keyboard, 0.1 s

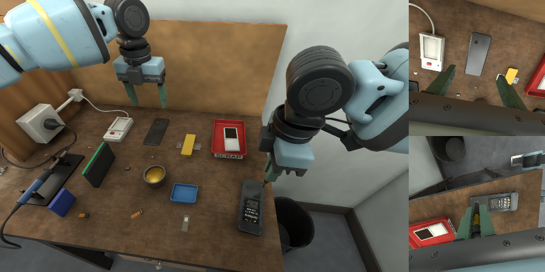R 141 321 212, -1 100 0, -14 -1 -99, 12. L -158 293 430, 0 100 -1, 99 0 -13, 76. Base. Head 8 45. Camera 410, 0 71 71, 100 0 0

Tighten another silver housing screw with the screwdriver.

R> a5 s16 q4 x12
